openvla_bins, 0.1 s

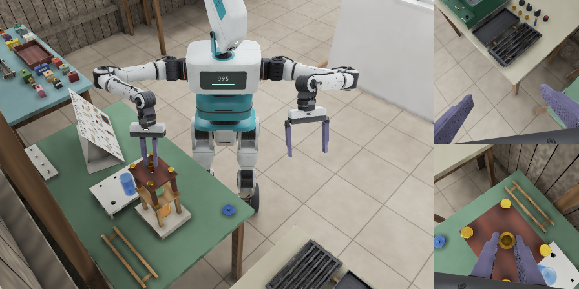R -263 75 1376, 0 93 37, -100 -3 7, 29. L 347 26 1334, 9 96 27, -99 12 -8, 128. Base. Camera 2112, -3 -70 -72

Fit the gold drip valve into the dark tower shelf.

128 130 130 128 128 128 0 128 128 128 128 128 128 255 128 128 128
